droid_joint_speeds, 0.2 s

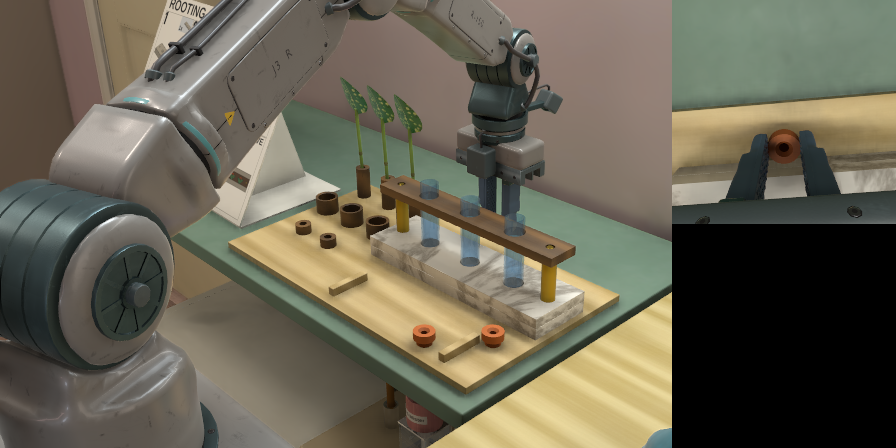R joints -17 63 -4 62 4 54 14, 702 170 62, 1 0 -100, -2 -100 0, 25. Torso joints 569. Camera -136 -553 624, 55 70 -45, 77 -64 -7

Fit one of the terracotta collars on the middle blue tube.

[0.00, -0.43, -0.01, 0.28, -0.01, 0.15, -0.01, 0.87, 0.000]
